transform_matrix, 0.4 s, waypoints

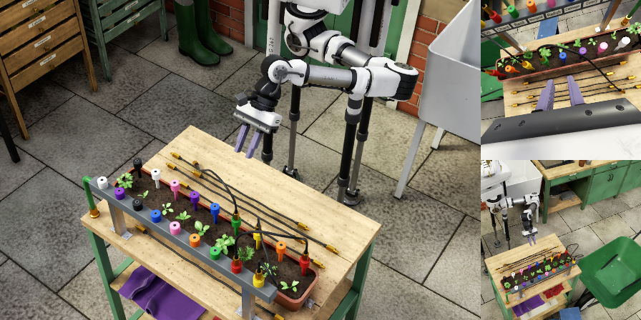R 742 27 1088, 57 -13 -81, -20 -98 1, 25. Base. Camera 1743 504 2199, -63 -30 -72, -43 90 -1
matrix: 0.793 -0.202 0.575 0.742 -0.158 -0.979 -0.127 0.027 0.588 0.010 -0.809 1.088; gripper: 0.025
base: 0.000 0.000 0.000

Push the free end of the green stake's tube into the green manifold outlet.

matrix: 0.957 0.102 0.272 0.676 0.105 -0.994 0.006 -0.048 0.271 0.023 -0.962 1.083
